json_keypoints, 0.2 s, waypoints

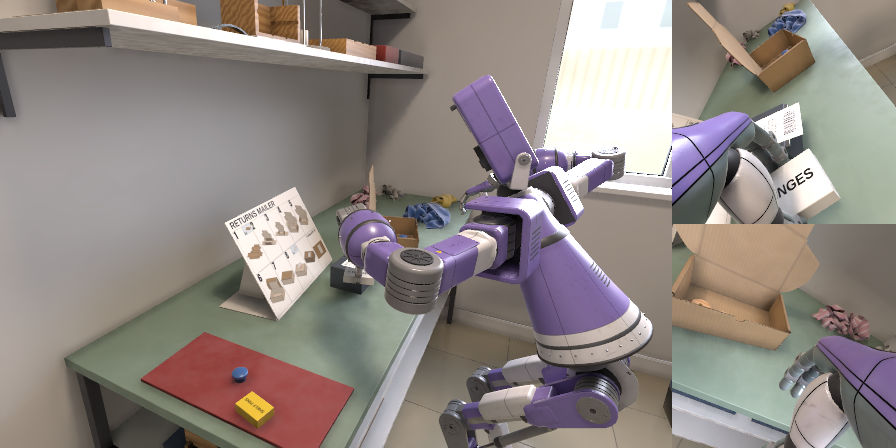R 351 -390 950, 0 1 -100, 100 8 0, 59, tips 15 10 124, 21 84 125, 4 84 125, -12 84 122. L 401 268 911, 0 1 -100, -54 84 1, 47, tips 15 -13 124, 24 -75 126, 6 -75 125, -11 -43 55. Base. Camera -183 1052 1410, 61 -71 -34, -75 -66 2
{"right": {"points": [351.0, -390.9, 1070.3, 311.4, -393.0, 950.3, 390.6, -386.9, 950.4], "thumb": [14.8, 9.6, 124.4], "index": [21.1, 83.8, 125.4], "middle": [3.6, 84.2, 125.5], "ring": [-12.1, 84.3, 121.5]}, "left": {"points": [400.8, 266.8, 1030.9, 382.5, 296.1, 911.2, 418.6, 239.5, 910.6], "thumb": [15.1, -12.7, 124.5], "index": [23.6, -74.9, 125.6], "middle": [6.5, -74.8, 125.1], "ring": [-10.7, -43.1, 55.3]}, "base": [0.0, 0.0, 0.000]}

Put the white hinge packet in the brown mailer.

{"right": {"points": [351.1, -390.9, 1070.2, 311.5, -392.8, 950.1, 390.8, -386.7, 950.2], "thumb": [14.9, 9.4, 124.4], "middle": [3.6, 84.3, 125.5], "ring": [-12.0, 84.4, 121.5]}, "left": {"points": [411.4, 211.2, 1034.9, 397.6, 233.5, 915.0, 425.7, 189.5, 914.9], "thumb": [16.0, -28.4, 122.5], "index": [22.7, -66.3, 124.3], "middle": [6.2, -67.2, 123.2], "ring": [-10.8, -43.1, 55.2]}, "base": [0.0, -0.1, 0.000]}
